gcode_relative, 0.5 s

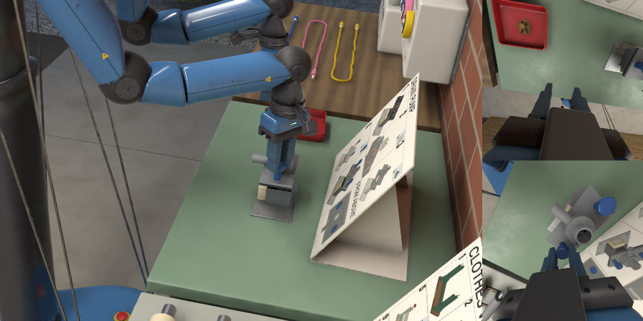R 499 41 972, -1 0 -100, 58 81 0, 25. L 406 306 997, 0 -1 -100, 8 -100 1, 40. Base. Camera 684 -1128 1717, -19 82 -53, 96 27 8

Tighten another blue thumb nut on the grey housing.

T1 G91 G1 X-0.2 Y-0.3 Z-0.4 A-0.1 B-0.2 C-64.5 S16.5
